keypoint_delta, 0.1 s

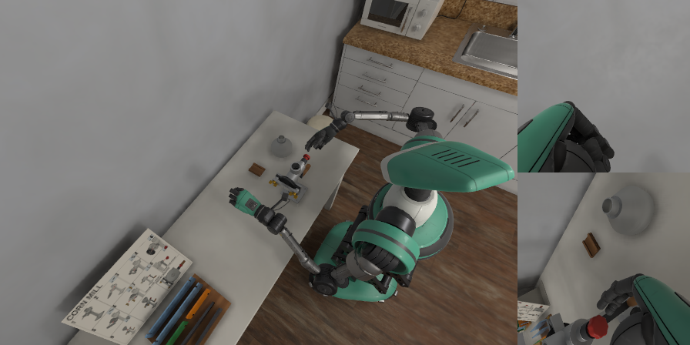R 162 1030 742, -60 1 -80, -47 81 36, 46, tips 15 16 125, 23 77 126, 7 78 126, -10 40 66, -22 39 59. L -181 922 466, -61 52 60, 52 83 -20, 0, tips 21 -44 80, 17 -48 124, 6 -44 75, -10 -40 66, -22 -39 59. Base. Camera 1257, -8 86 51, 100 9 0

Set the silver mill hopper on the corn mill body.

R504485505502496499498504502t500500500i500500500m500500500r500500500l500500499 L500500500499500500499500500t500500500i500501500m500500501r500500500l500500500 B500500500
